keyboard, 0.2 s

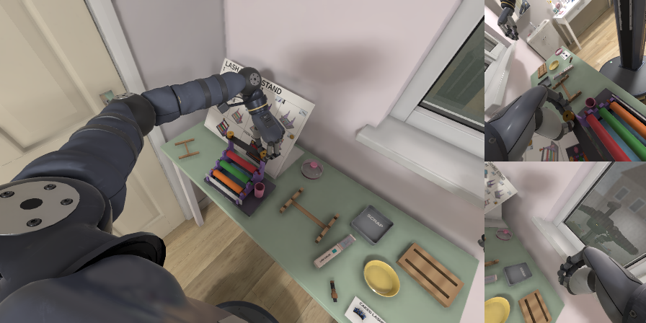R 453 416 129, 11 94 32, 29 -33 90, 0, tips 17 45 123, 24 54 125, 6 50 125, -10 42 60, -22 40 54. L 68 538 462, -1 100 0, -63 -1 78, 17, tips 14 -30 124, 24 -62 126, 6 -62 125, -10 -41 57, -22 -41 51. Base. Head 33 51. Camera 704, 0 78 62, 100 0 0

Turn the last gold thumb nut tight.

L> e23 x15 ring -1 -1 -1 little 0 -1 -1
